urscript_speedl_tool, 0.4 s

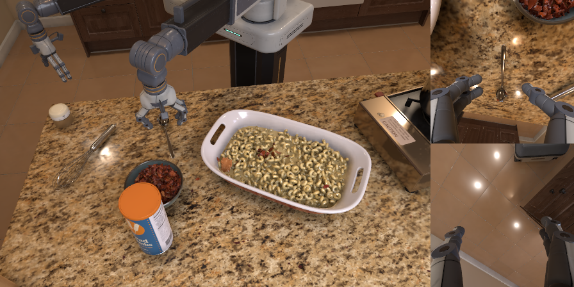R -684 817 1126, 0 100 0, 75 0 -66, 126, tips 0 -75 146, 12 74 147, -12 74 147. L -188 702 695, -3 99 14, -96 0 -27, 65, tips 0 42 141, 12 -41 143, -12 -40 143. Camera 1712, -5 76 65, 100 6 0

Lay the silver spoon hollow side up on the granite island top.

halt
